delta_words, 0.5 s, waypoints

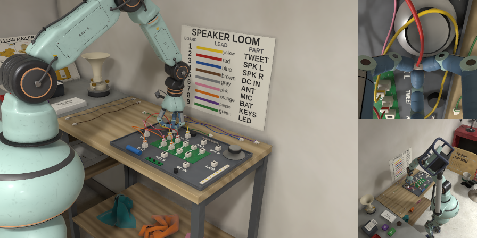R -20 579 1271, -8 99 7, 95 5 32, 8, tips 0 -12 133, 12 8 133, -8 5 131. Base. Camera 603, 1 39 92, 100 -2 0

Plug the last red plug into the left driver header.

R right 6 up 2 near 5 tipaway 0 close 8t500504498i495496497m502499499 B500500500
